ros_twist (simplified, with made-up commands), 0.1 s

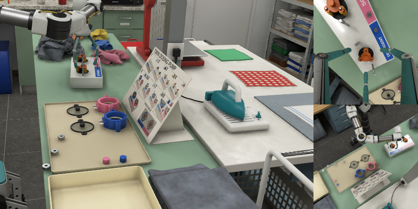R 564 -33 111, 0 0 -100, 26 -96 0, 106, tips 0 -59 199, 52 30 199, -51 30 200. Base. Camera 61 -1924 752, 41 82 -40, 91 -42 7

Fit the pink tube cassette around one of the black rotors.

twist: {linear: {x: 0.002, y: -0.055, z: 0.118}, angular: {x: 0.00, y: 0.00, z: 0.00}}
gripper: {position: 0.106}
thumb: {thumb_x: 0.000, thumb_y: 0.000, thumb_z: 0.000}
index: {index_x: 0.000, index_y: 0.000, index_z: 0.000}
middle: {middle_x: 0.000, middle_y: 0.000, middle_z: 0.000}
cmd_vel: {linear: {x: 0.000, y: 0.000}, angular: {z: 0.00}}
